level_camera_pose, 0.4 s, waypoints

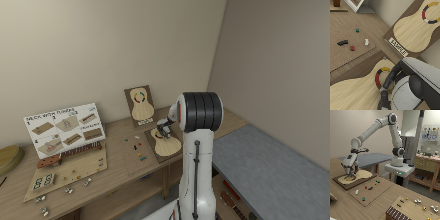R -3 695 619, 10 98 -15, -65 18 74, 0, tips 24 51 155, 26 80 157, 9 64 89, -14 61 80, -31 59 72. Base. Camera 726, 0 58 82, 100 0 0
R499674405510598485435518574000t500500500i500500500m500500500r500500500l500500500 B500500500

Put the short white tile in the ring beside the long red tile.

Rt501509496i502491496r499500500l501500501
